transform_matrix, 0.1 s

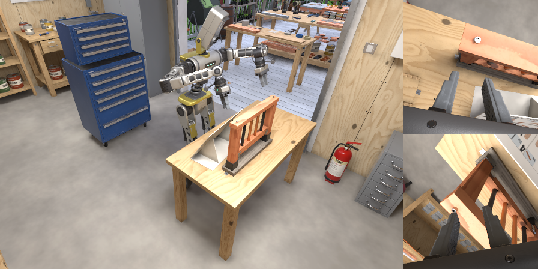R 491 -293 1152, 41 -1 -91, -81 45 -37, 34. L 494 127 1153, 41 1 -91, 7 -100 2, 34. Base. Camera 1201 -1310 1860, -53 60 -59, 74 67 2
right matrix: -0.415 -0.814 0.408 0.491 -0.893 0.450 -0.011 -0.293 -0.174 -0.369 -0.913 1.152; gripper: 0.034
left matrix: 0.910 0.066 0.410 0.494 0.067 -0.998 0.011 0.127 0.410 0.018 -0.912 1.153; gripper: 0.034
base: 0.000 0.000 0.000

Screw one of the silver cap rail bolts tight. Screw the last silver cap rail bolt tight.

done
